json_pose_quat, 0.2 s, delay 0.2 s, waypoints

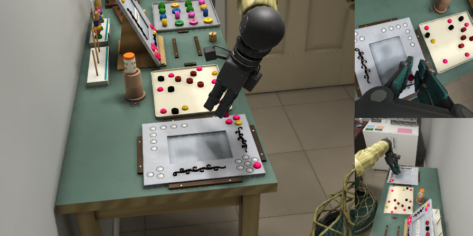R 529 140 908, 40 -14 -90, -33 -95 0, 15. Camera 409 1018 1510, 20 -79 -58, -98 -20 -6
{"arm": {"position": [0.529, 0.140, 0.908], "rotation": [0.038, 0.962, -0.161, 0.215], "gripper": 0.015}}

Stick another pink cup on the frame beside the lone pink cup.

{"arm": {"position": [0.469, 0.209, 0.900], "rotation": [0.038, 0.963, -0.162, 0.213], "gripper": 0.013}}
